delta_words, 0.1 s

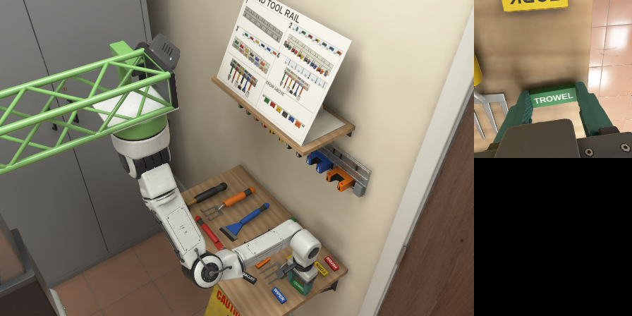R 215 1355 829, 0 100 0, 66 0 -75, 59. Base. Camera 1375, 0 68 74, 100 0 0

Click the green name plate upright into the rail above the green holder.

R left 1 up 7 tipaway 0 close 9 B500500500
